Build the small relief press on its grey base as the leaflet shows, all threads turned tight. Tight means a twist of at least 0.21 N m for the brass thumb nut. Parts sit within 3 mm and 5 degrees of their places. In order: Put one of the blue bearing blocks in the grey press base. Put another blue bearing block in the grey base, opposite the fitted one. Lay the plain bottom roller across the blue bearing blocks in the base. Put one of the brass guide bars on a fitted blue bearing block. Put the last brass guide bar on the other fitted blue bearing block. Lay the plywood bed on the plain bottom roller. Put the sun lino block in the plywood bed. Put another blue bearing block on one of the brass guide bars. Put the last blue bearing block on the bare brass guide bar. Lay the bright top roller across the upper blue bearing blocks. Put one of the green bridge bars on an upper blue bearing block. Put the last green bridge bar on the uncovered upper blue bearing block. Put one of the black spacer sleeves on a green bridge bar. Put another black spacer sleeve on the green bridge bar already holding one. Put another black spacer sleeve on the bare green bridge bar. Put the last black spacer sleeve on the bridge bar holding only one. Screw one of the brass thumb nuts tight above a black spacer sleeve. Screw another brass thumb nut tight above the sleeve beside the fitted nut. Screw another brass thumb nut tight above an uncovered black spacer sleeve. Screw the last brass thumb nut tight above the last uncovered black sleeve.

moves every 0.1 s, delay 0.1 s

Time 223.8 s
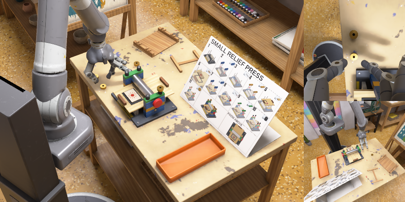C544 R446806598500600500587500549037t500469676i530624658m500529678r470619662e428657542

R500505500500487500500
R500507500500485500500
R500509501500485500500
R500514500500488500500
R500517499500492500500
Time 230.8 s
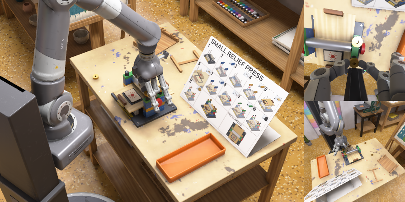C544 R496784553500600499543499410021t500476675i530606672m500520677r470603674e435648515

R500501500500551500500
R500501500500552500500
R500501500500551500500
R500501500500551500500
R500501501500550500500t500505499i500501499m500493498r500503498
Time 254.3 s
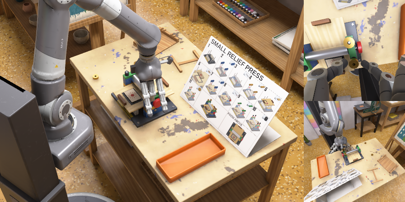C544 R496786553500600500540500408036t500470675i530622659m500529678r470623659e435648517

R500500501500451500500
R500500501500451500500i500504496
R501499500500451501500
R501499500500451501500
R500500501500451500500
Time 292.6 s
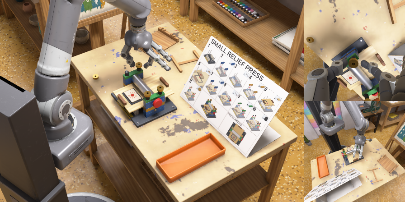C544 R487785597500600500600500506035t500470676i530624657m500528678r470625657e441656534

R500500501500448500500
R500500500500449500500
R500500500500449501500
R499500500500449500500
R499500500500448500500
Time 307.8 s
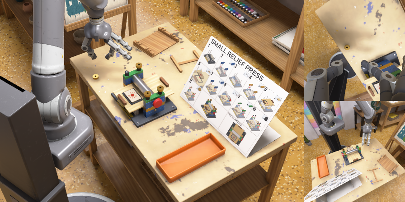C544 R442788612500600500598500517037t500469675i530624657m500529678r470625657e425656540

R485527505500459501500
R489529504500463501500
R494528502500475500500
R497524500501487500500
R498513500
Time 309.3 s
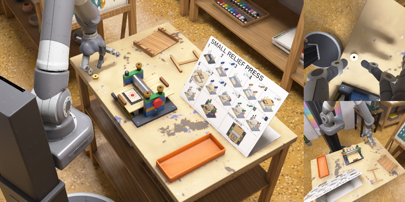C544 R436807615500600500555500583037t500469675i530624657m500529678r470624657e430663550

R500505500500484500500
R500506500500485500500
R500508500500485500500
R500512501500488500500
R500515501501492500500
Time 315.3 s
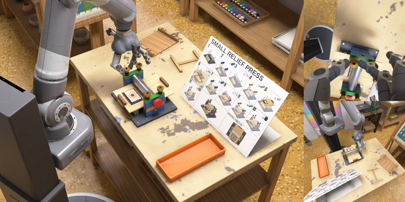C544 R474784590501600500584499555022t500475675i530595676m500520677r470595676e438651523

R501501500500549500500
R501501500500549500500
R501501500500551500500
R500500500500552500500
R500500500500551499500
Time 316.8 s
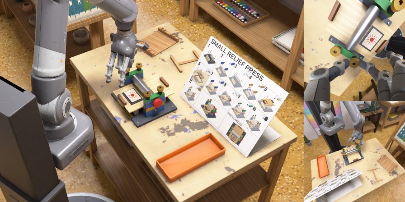C544 R474784589499600499450499413023t500475675i530595676m500521678r470595676e430651528

R500501500500510500500t500496500m500503500
R500500500500511500500t500496500m500503500
R500500500500511500500t500498500i500502499m500504500r500502499
R500500500500511500500t500499500i500515492m500504500r500515492
R500500499499511500500t500499500i500517491r500520489e494501504
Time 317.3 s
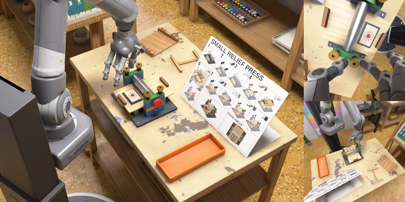C544 R474784589499600500433499426032t500471675i530598675m500526678r470598675e429651529

R499500500499511500500i500517490m500502500r500520488e486502509
R499500501500507499500i500515490r500516488
Ri500513490m500501500r500511491e494500504
Ri500510492
Rt500499500r500504497
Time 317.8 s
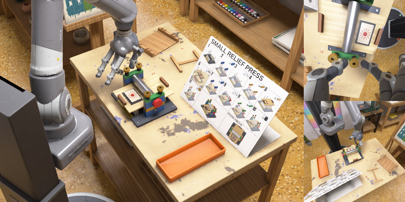C544 R473784589499600499425499434035t500470675i530620661m500528678r470621659e425652532

hold
R500500499500484500500r500501499
R501501499501462500500i500501499
R501501499501451500500
R500500499500450499500
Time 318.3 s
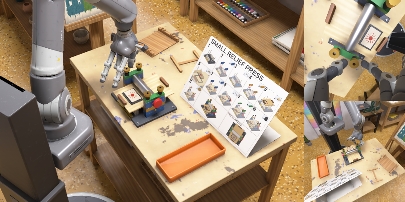C544 R474785589500600500465500406036t500469675i530624657m500528678r470624657e427651530

R500500500500451500500
R501500500500451500500
R502500500500450500500
R501500500500451500500
R500500501500451500500
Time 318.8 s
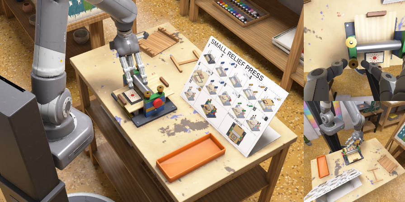C544 R474785589500600500557500418036t500469675i530625657m500528678r470624657e431651528

R500500501500451501500
R501500500500451501500
R501500500500451500500
R500500501501451500500
R500500501500451500500
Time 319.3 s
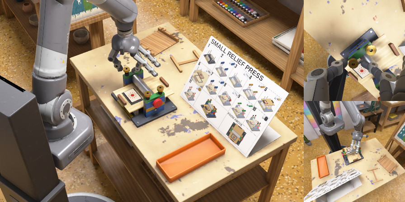C544 R474785590500600500600500501036t500469675i530625657m500528678r470624657e434651526

R500500500500451500500
R500499500500451500500
R500499500500451500500
R499500501500450500500
R499501501500450500500
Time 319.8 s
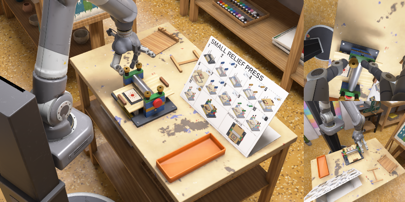C544 R474785590500600500556500583035t500469675i530625657m500528678r470624657e437651524

R499500500500451500500
R499500500500451500500
R499500500500451500500
R500500499499451500500
R500500499499451500500
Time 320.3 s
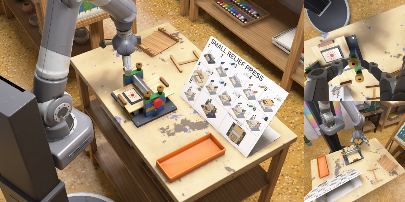C544 R474785590500600500463500593036t500469675i530625657m500528678r470624657e441651523

R499500500500451500500
R499500500500451500500
R500500499500451500500t500504500m500496500
R500500499500451500500
R500500499500451500500
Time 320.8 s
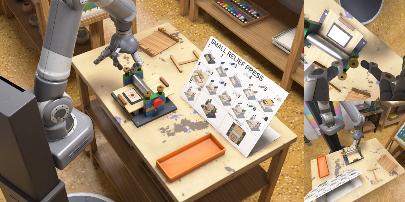C544 R473785590500600500403500523031t500471675i530625657m500526678r470624657e444651520

R500500499500451500500t500504500m500496500
R500500499500458500500t500504500m500496500
R500500500500494500500t500499500m500500501
R500500501500532500500t500502500i500498502m500497499r500498502
R500500501500548500500t500505498i500493506m500492497r500495504
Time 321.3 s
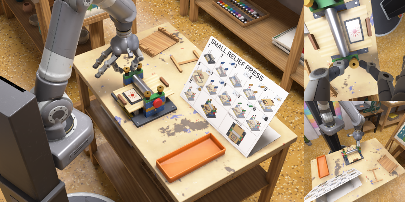C544 R473785589500600500400500492026t500474676i530624657m500522678r470624657e445652520

R500500501500550500500t500510497i500493506m500485495r500493506
R500500500500550500500i500492506r500492506
R500500500500549500500i500492506m500488496r500492506
R500499500500549500500i500492506r500492506
R501499500500550500500i500492505r500492505
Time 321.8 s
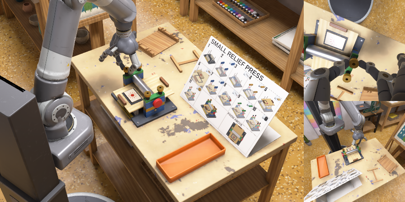C544 R473785590500600500437500578022t500475675i530613666m500520677r470613665e441651522

R501500500500549500500i500492505r500492505
R501500500500549500500i500492505m500488496r500492505
R501499500500550500500i500492505r500492505
R501499500500550500500i500492505r500492504
R501500500500549500500i500493503r500492504
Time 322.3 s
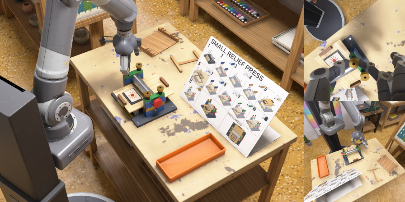C544 R474785590500600500529501596022t500475675i530601674m500520677r470602673e438651524

R501500500501549500500i500496502r500493504
R501500500500549500500
R501499500500549500500t500509497i500497501
R501500500500549500500
R500500500500550500500
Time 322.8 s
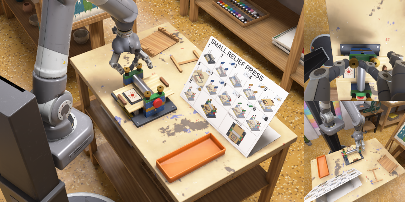C544 R474785590500600500592500540022t500475675i530596676m500519677r470595676e436651526

R500500500500549500500
R501500499500549500500
R500499499500549500500
R500500500500550499500
R500500500500550500500
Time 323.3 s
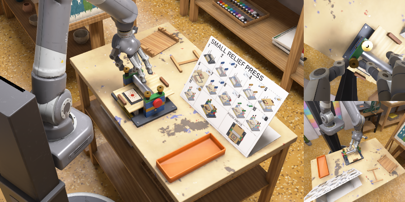C544 R474785589500600500579500439022t500475675i530594676m500520677r470595677e432651528

R500500499500549500500
R500500500500549500500
R500500500500549500500
R500500500500550500500
R500500500499550500500
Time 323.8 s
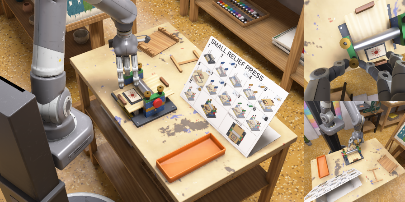C544 R474785589500600500494500400022t500475675i530594676m500520677r470595677e428651530

R500500500500548500500t500505499m500493498
R500500500500547500500t500501500m500499500
R500500500500543500500t500498500m500501500
R500500500500525500500t500497500m500502500
R500500499500508500500t500496500m500503500
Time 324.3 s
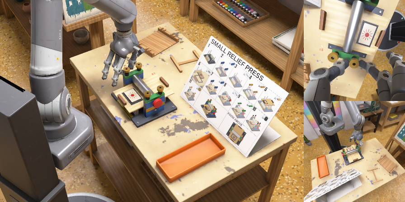C544 R473785589500600500427500432025t500474676i530594676m500522678r470595677e424652532

Rt500496500m500503500
Ri500502499m500504500r500502499
Rt500499500i500515492m500504500r500516491
Ri500517491r500522487
R500500500500498500500i500517490m500502500r500522486
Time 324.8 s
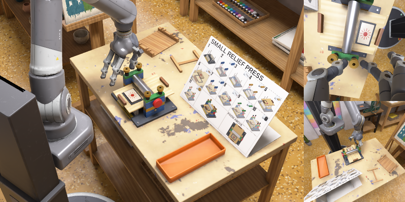C544 R473785589500600500425500434034t500470676i530601673m500527678r470602673e424652532

R500500500500493500500t500499500i500515490r500515489
R500500500500475500500i500513490m500501500r500509492
R500500500500458500500i500510492r500506495
R501500500500452500500i500506495
R501500500500451500500r500502498
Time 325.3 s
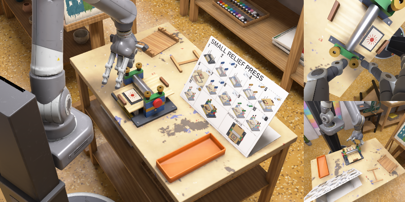C544 R474785589500600500472500404036t500469676i530623658m500528678r470624657e427652531

R501500500500450500500
R501500500500450500500
R501500500500451500500
R501499500500451500500
R501499500500451500500
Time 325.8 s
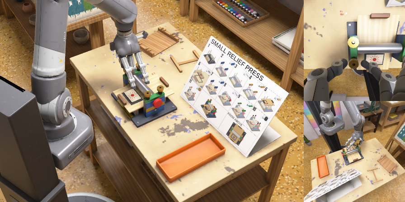C544 R474785589500600500556500417036t500469676i530624657m500528678r470624657e430651529

R500500500500451500500
R500500501500451500500
R500500501500451501500
R500500501500451501500
R500500500500451500500
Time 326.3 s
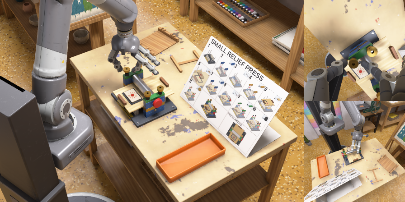C544 R474785590500600500600500508036t500469676i530624657m500528678r470624657e434651527

R500500500500451500500
R499499501500451500500
R500500501500451500500
R500500501500451500500
R499500500500451501500
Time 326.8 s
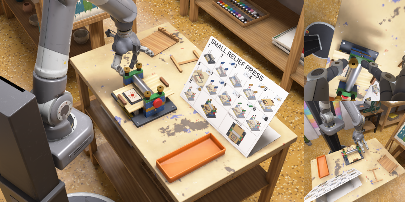C544 R474785590500600500550500587036t500469676i530624657m500528678r470624657e437651525

R499500500500451500500
R500500500500451500500
R499500500500451500500
R500500499500450500500
R500500499500451500500
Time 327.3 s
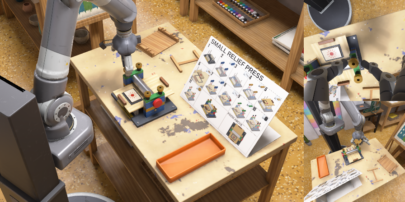C544 R474785590500600500465500594036t500469676i530624657m500528678r470624657e440651523

R499500499500451500500
R499500499500451500500t500502500m500498500
R500500499500451500500t500505500m500496500
R500500499500451500500
R500500499500451500500t500505500m500496500
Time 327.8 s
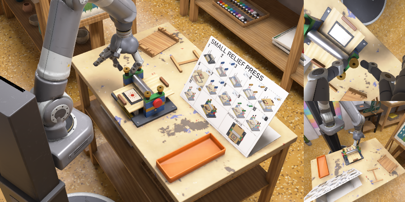C544 R473785590500600500403500525031t500471676i530624657m500526678r470624657e443651521

R500500499500450500500t500504500m500496500
R500500500500470500500t500503499i500499501m500496499r500499501
R500500501500511500500t500505498i500494505m500492497r500496504
R499500501500540500500t500508497i500493506m500487495r500493506
R499500501500550500500i500492506r500492506
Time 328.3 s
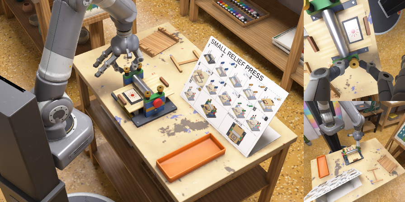C544 R473785590500600500400500499022t500475675i530620661m500520677r470621660e445652520

R500500501500550500500t500509498i500492506r500492506
R500500501500550500500t500509497i500492506r500492506
R500500501500550500500i500492505r500492505
R501500500500549500500i500492505r500492505
R501499501500549500500i500492505r500492505
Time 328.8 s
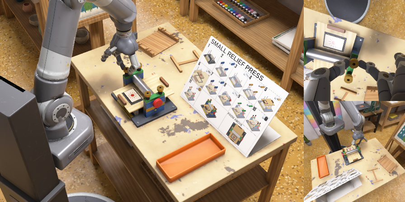C544 R474785590500600500436500577021t500476675i530609669m500520676r470610668e442651522

R501499501500550500500i500492505m500489497r500492505
R501500501500549500500i500492505r500492505
R501500501500549500500i500493503r500491504
R501500500500549500500
R501500500500549500500r500495502
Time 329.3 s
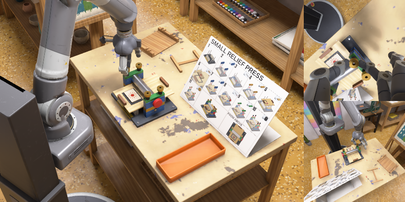C544 R474785590500600500527500596021t500475675i530598675m500520677r470598675e438651524

R501500500500550500500i500497501
R501500500500549500500
R501500500500549500500
R501500500500549500500
R501500499500550500500
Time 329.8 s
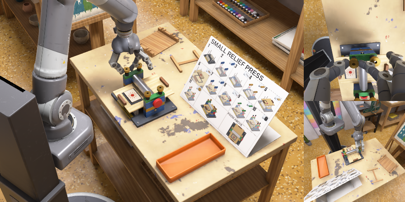C544 R474785590500600500597500523021t500475675i530595676m500519677r470595676e435651527

R501500499500550500500
R501500499500549500500
R500500499500549500500
R500500499500550500500
R500500499500549500500
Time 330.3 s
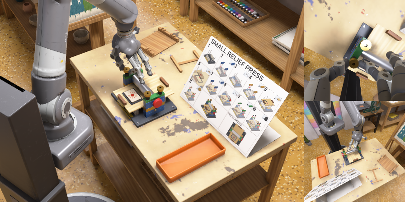C544 R474785589500600500574501433021t500475675i530594676m500519677r470595676e431651528

R500500499500549500500
R500500500499550500500
R500500500499550500500
R500500500500549500500
R499500500500549499500t500508498m500491497
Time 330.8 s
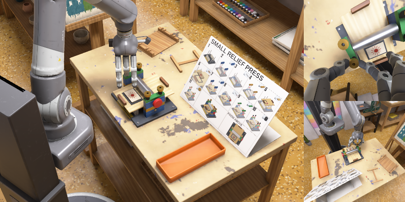C544 R474785589499600500486500401021t500475675i530594676m500520677r470595676e427652531

R499500500500550499500t500503499m500496499
R500500500500551500500t500499500m500501500
R500500500500535500500t500498500m500502500e497501502
R500500500500514500500t500497500m500503500
Rt500496500m500504500
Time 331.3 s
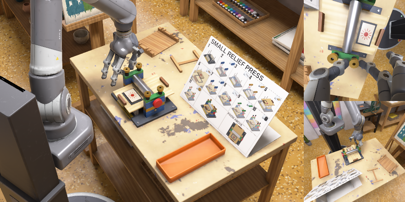C544 R474785589500600500425500434026t500473675i530594676m500522677r470595676e424652532

Rm500503500
Ri500511494m500504500r500511494
Ri500520489m500503500r500520489
R500500500500498500500t500499500i500518490m500503500
R500500500500496500500i500515490r500515491
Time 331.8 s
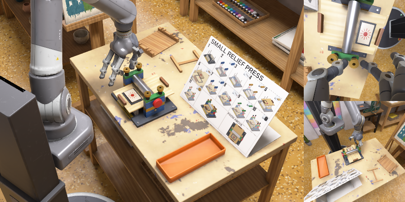C544 R473785589500600500426500433034t500470675i530611668m500527677r470611667e424652532

R500500499500482500500i500512491r500512491
R501500499500462500500i500510492r500509492
R501500500500452500500i500507494r500506495
R501500500500451500500i500504497
R501500500500451500500
